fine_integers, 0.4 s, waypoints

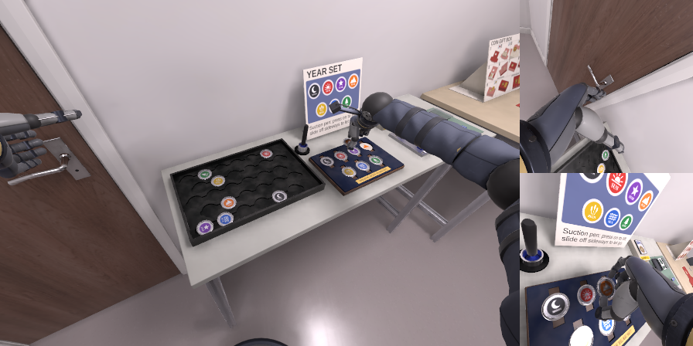R 700 -385 953, -1 0 -100, 92 -39 -1, 25, tips 17 19 106, 16 75 107, 7 44 63, -10 43 56, -22 42 51. L 483 321 1213, 89 -26 -37, -10 -91 40, 96, tips 15 12 123, 21 -106 124, 4 -106 125, -13 -107 122, -28 -104 102. Camera 130 -9 1426, 69 -7 -72, -10 -99 0
70030,-38460,95277,-26107,-17354,40,2545,1652,1942,10649,1624,7526,10748,669,4449,6275,-1014,4319,5576,-2203,4190,5061,48300,32055,121341,23035,1859,14598,9600,1503,1199,12308,2111,-10566,12423,395,-10620,12530,-1256,-10689,12155,-2815,-10439,10221

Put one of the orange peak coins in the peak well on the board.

73348,-46741,94108,-26693,-16550,53,992,1644,2495,10478,1721,6825,10555,669,4451,6266,-1027,4343,5564,-2164,4190,5052,48304,32116,121312,23034,1867,14593,9600,1501,1195,12310,2112,-10563,12425,394,-10616,12531,-1257,-10692,12153,-2815,-10437,10222
